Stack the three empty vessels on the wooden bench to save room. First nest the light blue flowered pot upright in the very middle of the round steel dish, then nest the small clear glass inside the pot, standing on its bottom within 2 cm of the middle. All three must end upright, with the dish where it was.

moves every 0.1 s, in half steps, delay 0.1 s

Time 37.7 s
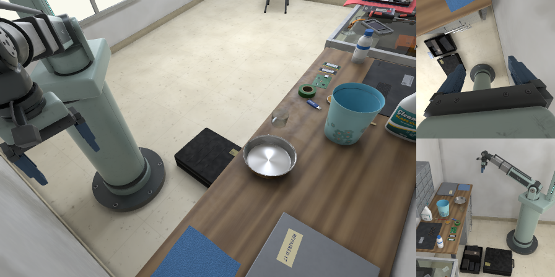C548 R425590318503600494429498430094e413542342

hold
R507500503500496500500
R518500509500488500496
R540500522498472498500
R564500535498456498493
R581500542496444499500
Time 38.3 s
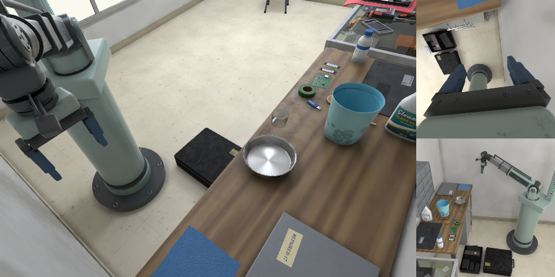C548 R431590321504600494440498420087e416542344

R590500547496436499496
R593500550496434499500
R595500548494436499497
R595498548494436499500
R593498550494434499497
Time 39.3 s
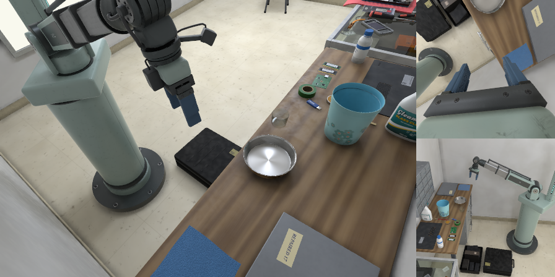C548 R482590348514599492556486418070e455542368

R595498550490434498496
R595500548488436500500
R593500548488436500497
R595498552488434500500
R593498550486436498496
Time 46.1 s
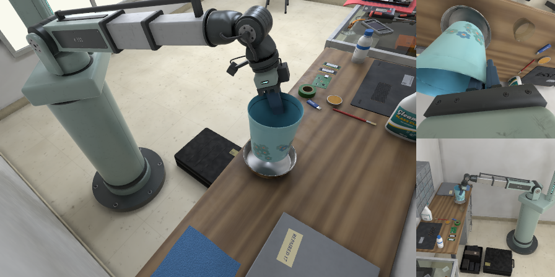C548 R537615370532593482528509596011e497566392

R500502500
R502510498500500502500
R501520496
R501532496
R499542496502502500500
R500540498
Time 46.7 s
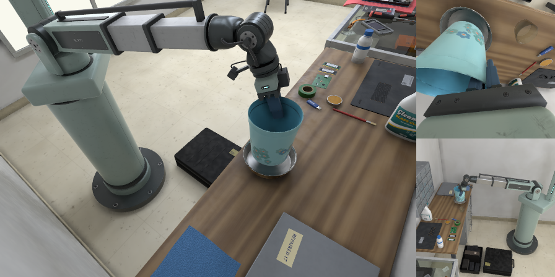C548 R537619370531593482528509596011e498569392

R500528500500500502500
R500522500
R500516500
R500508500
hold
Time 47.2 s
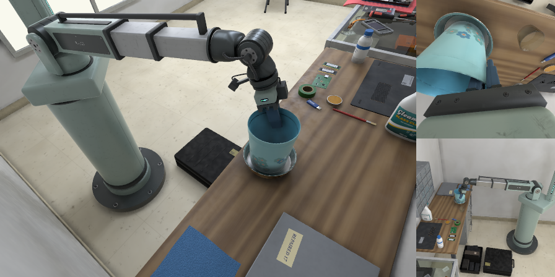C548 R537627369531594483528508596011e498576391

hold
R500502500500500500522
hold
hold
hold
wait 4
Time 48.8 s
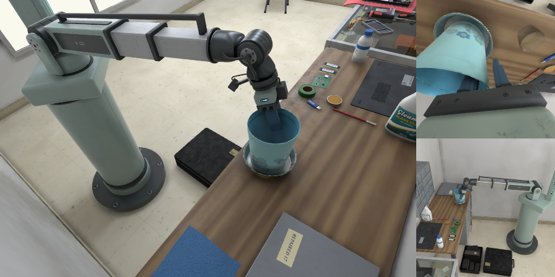C548 R537627369531594483528508596033e498576391

R481440511
R478428516
R481420523502500500525
R500428540507506503500
R523448555511514506532
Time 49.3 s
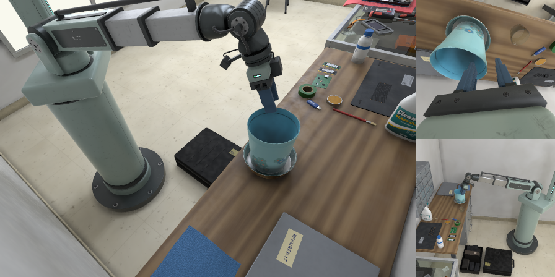C548 R532609373531594483528508596046e493561395

R536486561514518510500
R540526561514516512500
R534562551512508512500
R527580540508500513500
R521588533506496513500
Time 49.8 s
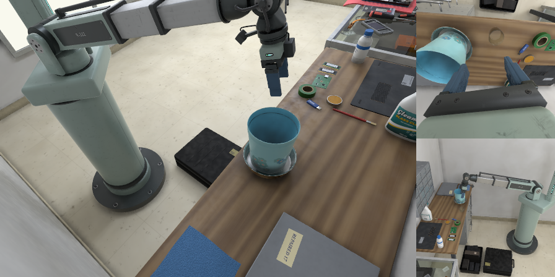C548 R540610389520597491539501592078e506559404

R516590528506496513500
R514586522506496511500
R511570517503498508500
R508550513503498506500
R503532508
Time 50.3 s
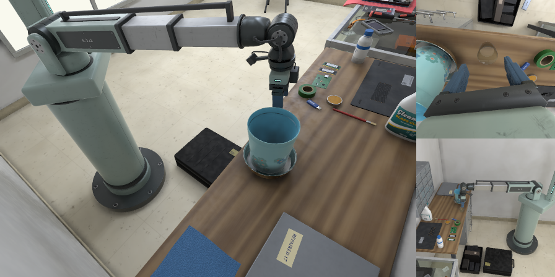C548 R545633396510599496537500593078e516578407

R500514502
hold
hold
R502510500500500502500
R504522499500500502496
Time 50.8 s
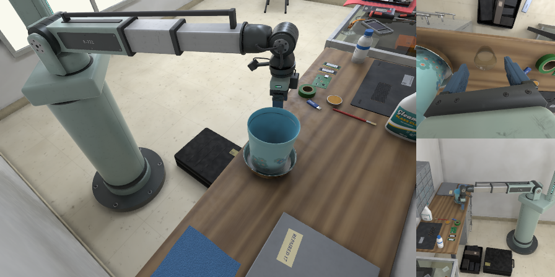C548 R545637397508600497536500593078e517582408

R504534499
R502538500500500500494
R502534498
R502526498
R502516500
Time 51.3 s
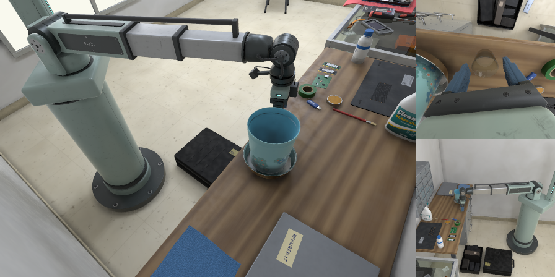C548 R546645397508600497536500593072e519589407

hold
hold
R500500500500500500493
hold
hold
hold
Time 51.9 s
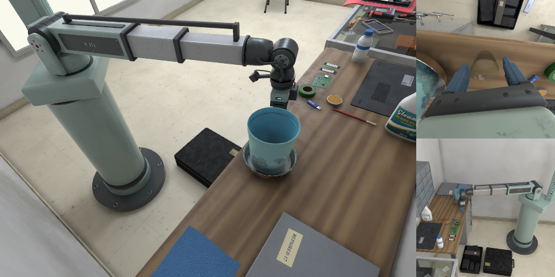C548 R546647397507600497536500593071e519591407

R500500500500500500493
hold
R500500500500500500493
hold
R500500500500500500493
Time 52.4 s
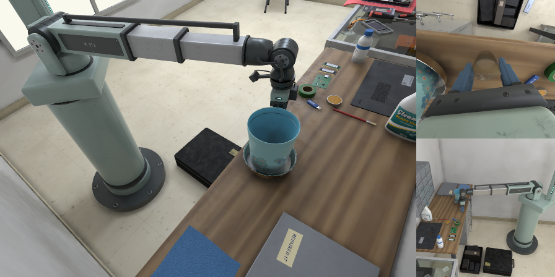C548 R546647397507600497536500593056e519591407

hold
R500500500500500500493
R500500500500500500504
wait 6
R500488500
R498474500
R495456497
R493440491500502500500
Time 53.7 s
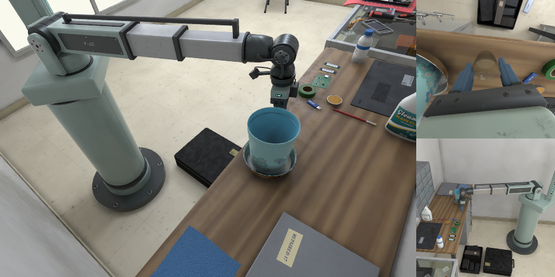C548 R546644397508600497536500593055e519589407

R493424483500504500500
R492416475500506500500
R491408469500508500500
R489410467500508500500
R489410465500508500500
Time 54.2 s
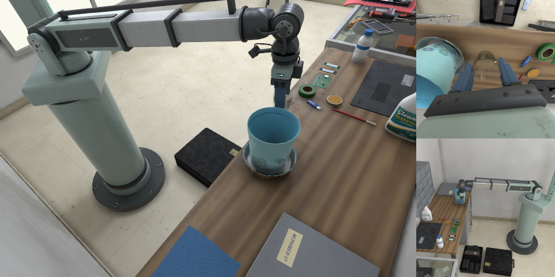C548 R544621390508600497541500591055e517570403

R488412461500508500500
R484424450500508500500
R478438435500510500500
R472464421500510500500
R469488416498508500500
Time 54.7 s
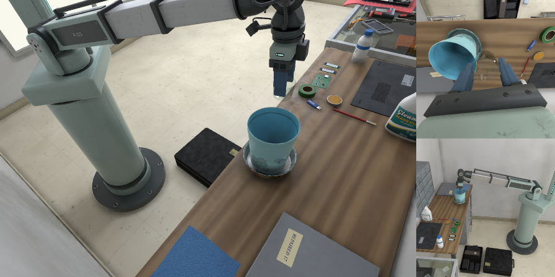C548 R539601376508600496548500587055e514551391

R469498418498508500500
R473500429500506500500
R480502447500504500500
R489502469
R496500484
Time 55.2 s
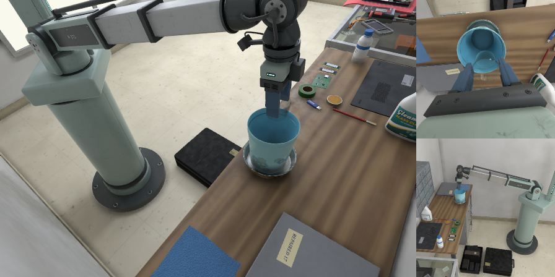C548 R532601358507600496553500585055e507549374

hold
hold
hold
R500500502500502500500
R500502502
R500512500
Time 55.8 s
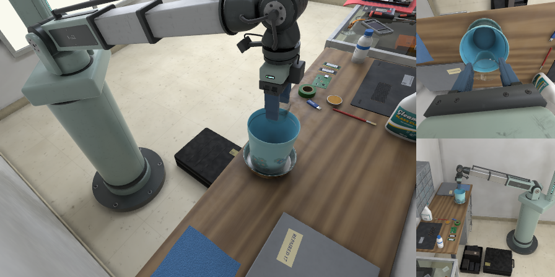C548 R532601357507600495554500584055e507550372

R498526500
R498548500
R498568500
R498578500
R498582500
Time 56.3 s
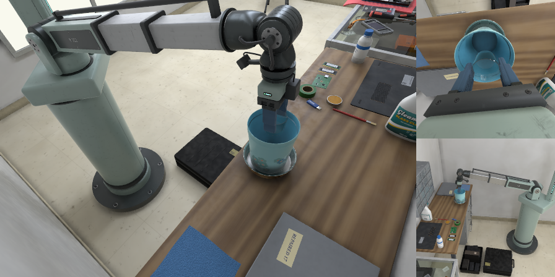C548 R531613357507600495554500584055e507559373

R500584500
R500582500
R500570500
R500556500
R500548500
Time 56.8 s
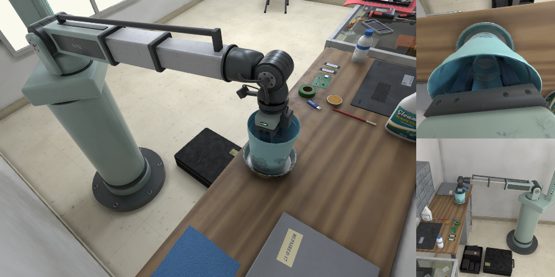C548 R531634357507600495554500584055e506578373

R498538500
R500528500
R500518500
R500508502
hold
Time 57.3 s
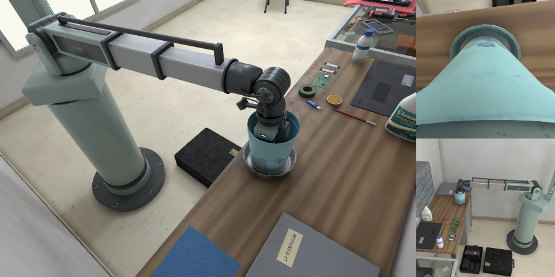C548 R531643357507600495554500584055e506587373

R500500500
hold
R500500500500500500510
R500500500500500500506
hold
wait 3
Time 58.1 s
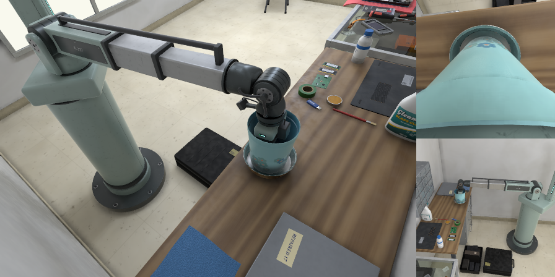C548 R531643357507600495554500584061e506587373

R500498500
R500490500
R500478500
R500460500
R500444500
R500426500
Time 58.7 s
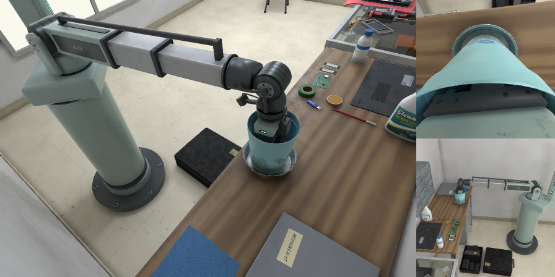C548 R531638357507600495554500584061e506582373

R500412500
R500408500
R500406500500500498513
R495406505495500493500
R485412510490500487528
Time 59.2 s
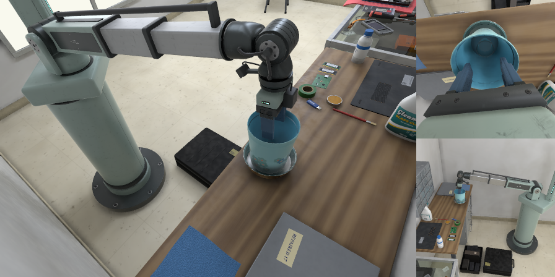C548 R531614357508600495554500584061e506562373

R480424513489500481500
R479436511487500480523
R485454508490500485500
R493474505495500491500
R498488502
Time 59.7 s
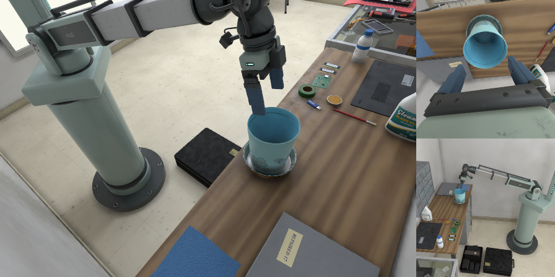C548 R527595360522596485554500584094e494546381

hold
hold
hold
hold
hold
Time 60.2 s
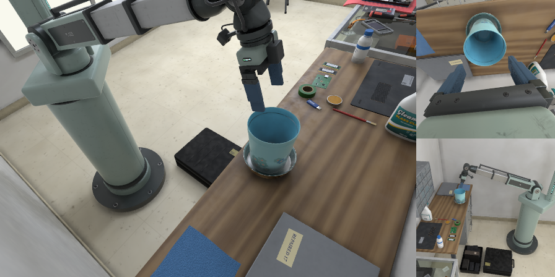C548 R526593360524596484554500584094e492545382

hold
hold
hold
hold
hold
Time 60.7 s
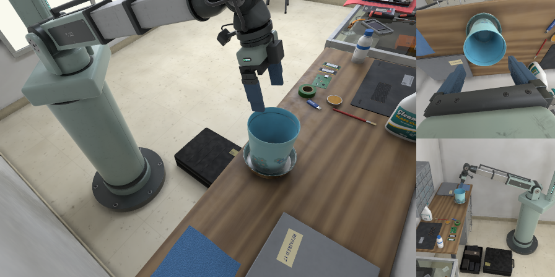C548 R526593360524596484554500584094e492545382

done
